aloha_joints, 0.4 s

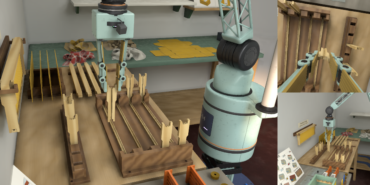R joints -20 19 113 0 46 104, 634 226 242, 2 1 -100, 99 10 2, 34. Torso joints 57. Base. Camera 743 1097 621, -21 -88 -42, -98 21 4
[-0.356, 0.340, 1.968, 0.004, 0.810, 1.822, 0.19, 0.057, 0.000, 0.000, 0.000]

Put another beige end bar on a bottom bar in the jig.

[-0.237, 0.252, 2.095, -0.004, 0.794, 1.710, 0.00, 0.057, 0.000, 0.000, 0.000]
